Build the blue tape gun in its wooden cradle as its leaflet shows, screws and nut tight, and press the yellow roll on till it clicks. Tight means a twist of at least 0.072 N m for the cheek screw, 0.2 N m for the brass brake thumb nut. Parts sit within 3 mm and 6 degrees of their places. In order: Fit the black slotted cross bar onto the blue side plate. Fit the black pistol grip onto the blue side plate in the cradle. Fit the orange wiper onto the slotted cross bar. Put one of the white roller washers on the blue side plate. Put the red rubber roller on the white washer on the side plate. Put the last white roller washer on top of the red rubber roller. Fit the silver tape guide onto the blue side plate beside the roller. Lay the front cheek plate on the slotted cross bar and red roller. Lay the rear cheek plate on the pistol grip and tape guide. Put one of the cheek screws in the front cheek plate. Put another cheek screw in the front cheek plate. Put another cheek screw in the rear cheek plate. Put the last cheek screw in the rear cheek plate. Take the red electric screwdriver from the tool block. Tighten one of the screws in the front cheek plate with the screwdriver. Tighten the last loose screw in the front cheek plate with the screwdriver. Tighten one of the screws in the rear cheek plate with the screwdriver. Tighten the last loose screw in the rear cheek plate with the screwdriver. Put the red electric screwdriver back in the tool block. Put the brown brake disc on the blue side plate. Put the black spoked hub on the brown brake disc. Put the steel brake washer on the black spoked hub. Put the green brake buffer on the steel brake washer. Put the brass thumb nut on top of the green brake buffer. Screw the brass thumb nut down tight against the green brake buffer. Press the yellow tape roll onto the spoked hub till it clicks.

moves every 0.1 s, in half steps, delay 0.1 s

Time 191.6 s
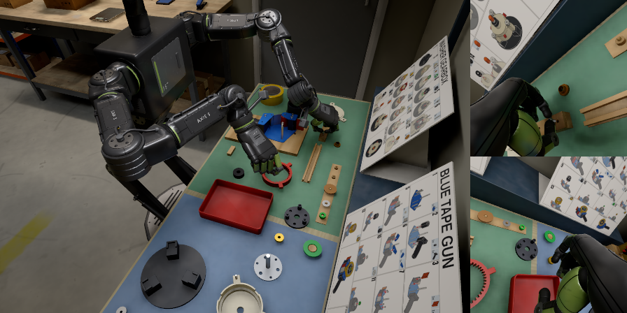C544 R511663402500600500568501426027t516518607i516576608m506543574r490540566l479539559e434615371 L572692472504596527401500515000t517466607i519447608m506456565r490459558l479459552e523613530

hold
hold
hold
L499474501
L496446501
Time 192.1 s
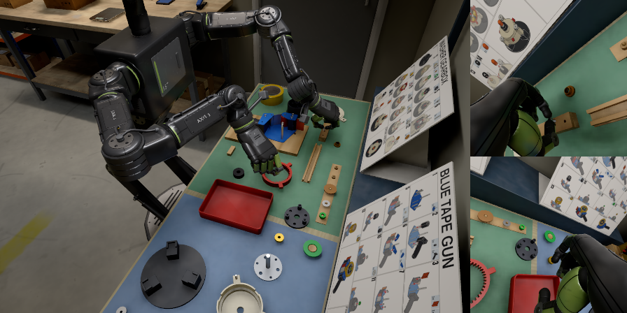C544 R511664402499600500568501426027t516518607i516576608m506543574r490540566l479539559e434615371 L572689473504596527401500515000t517466607i519447608m506455565r490458557l478459552e523611531

L483424505
L464422511e495450521
L435442515e493452522
L408468517e494464524
L394486519e496476520
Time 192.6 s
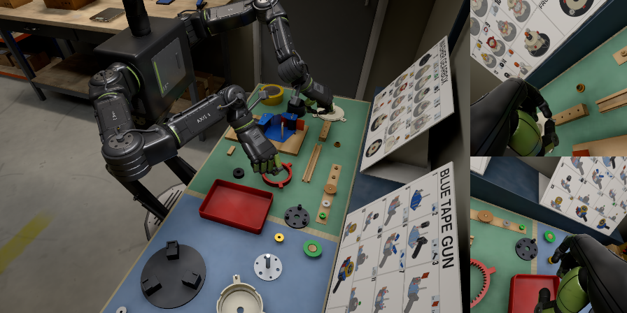C544 R511663402500600500568501426027t516518607i516576608m506543574r490540566l479539559e434615371 L561672474504596527401500515000t517466607i519447608m506455565r490458557l478459552e522600536

L393496521e497482511
L391502519e496486501
L391500519e496490496
L396500518e498492491
L403502517e497494481
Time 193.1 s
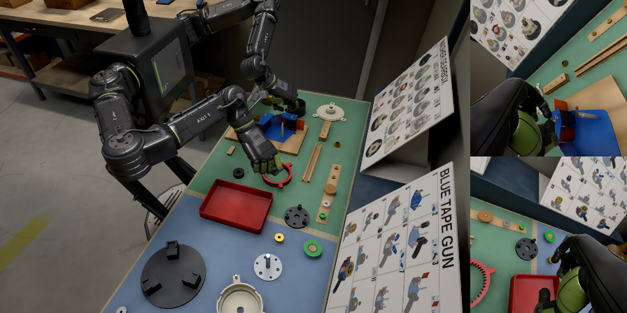C544 R511664402499600500568501426027t516518607i516576608m506543574r490540566l479539559e434615371 L532671479505596527401501515000t517466607i519447608m506455565r490458557l478459552e521595539

L417510515e499498477
L433518512
L458528507
L480534504
L494522502
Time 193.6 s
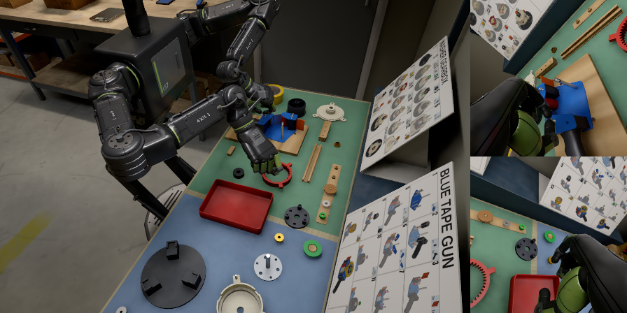C544 R511664402500600500568501426027t516518607i516576608m506543574r490540566l479539559e434615371 L515676481505596527401500515000t517466607i519447608m506455565r490458557l478459552e520595533

hold
hold
hold
L499504501
L500510500
L500512500
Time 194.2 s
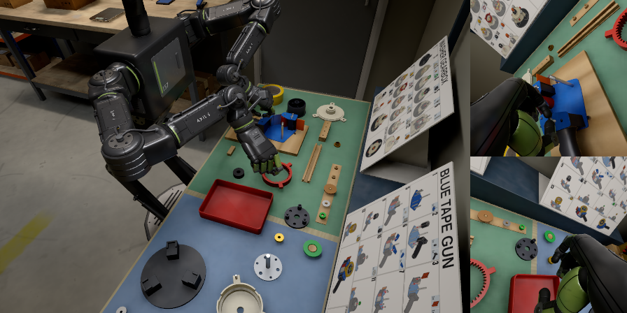C544 R511663402500600500568501426027t516518607i516576608m506543574r490540566l479539559e434615371 L515678481504596527401500515000t517466607i519447608m506455565r490458557l478459552e521598532

L500510500
L499508501
L497506503
hold
L500502503
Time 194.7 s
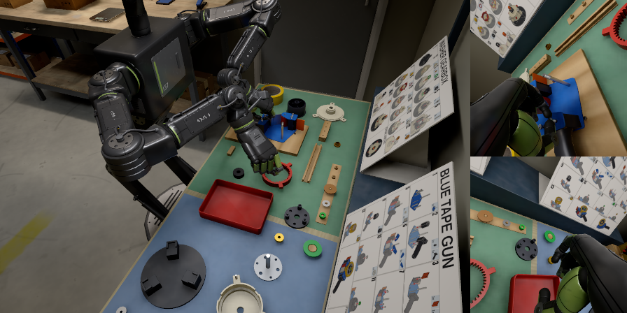C544 R511664402500600500568501426027t516518607i516576608m506543574r490540566l479539559e434615371 L515681481504596527401500515000t517466607i519447608m506455565r490458557l478459552e521600531

L500500503
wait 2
L499500501
L499502501
hold
L500502503
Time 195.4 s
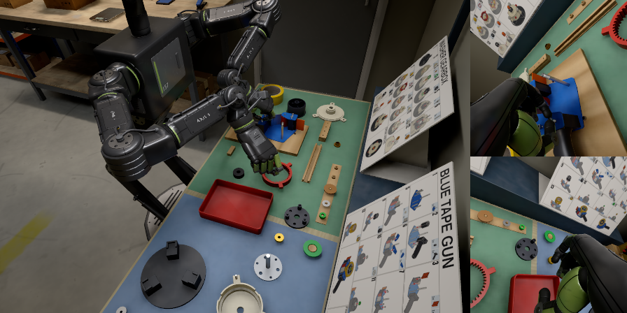C544 R511663402500600500568501426027t516518607i516576608m506543574r490540566l479539559e434615371 L515682481504596527401500515000t517466607i519447608m506455565r490458557l478459552e521600531

hold
Lt502495498i501504498
L497498503
hold
hold
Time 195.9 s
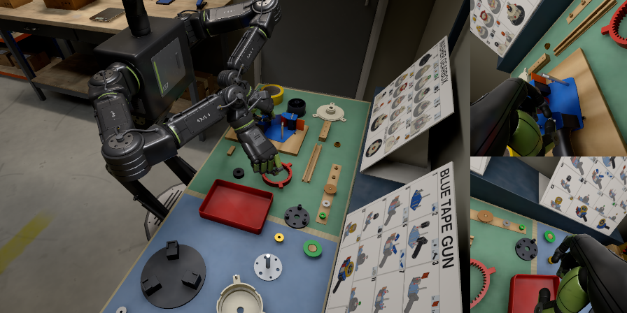C544 R511664402500600500568501426027t516518607i516576608m506543574r490540566l479539559e434615371 L515682481504596527401500515000t518465607i520447609m506455565r490458557l478459552e521601531

hold
L499500501
hold
L500502503
hold
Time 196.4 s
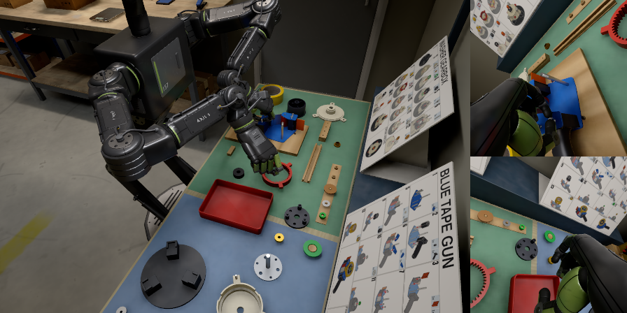C544 R511663402500600500568501426027t516518607i516576608m506543574r490540566l479539559e434615371 L515682481504596527401500515000t519465607i520447609m506455565r490458557l478459552e521601531

L498502504
hold
hold
Lt499496498i500505497
L499498501
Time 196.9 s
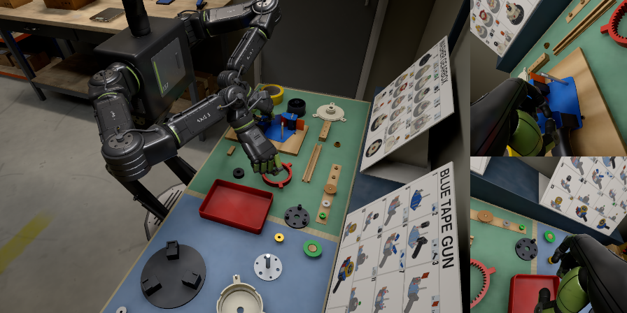C544 R511664402499600500568501426027t516518607i516576608m506543574r490540566l479539559e434615371 L515683481504596527401500515000t519465607i520446609m506455565r490458557l478459552e521601531

Lt499497498i500504497
Lt501499499i501501499
Lt501501500i501499500
Lt500503500i500497500
Lt500506500i500494500
Li499490499m500501504r500501504l500501503
Lt499502500m500500506l500501504
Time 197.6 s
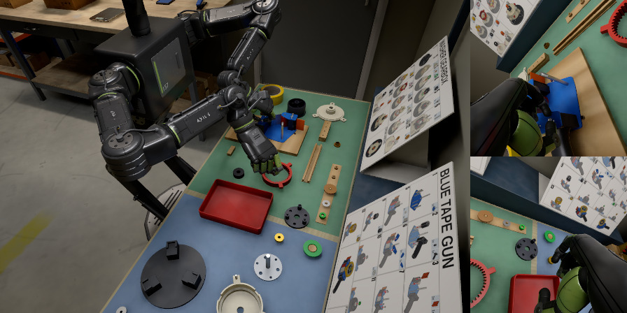C544 R511663402500600500568501426027t516518607i516576608m506543574r490540566l479539559e434615371 L515683481504596527401500515004t519468606i519443609m506455565r490458557l478459552e521601531

Lm500500506l500501502
L499496501i499499500m500500505r500500502l500500502
L499482501r500500502
L500468503m500500502r500500502
L498462504m500500501r500500502l501500502
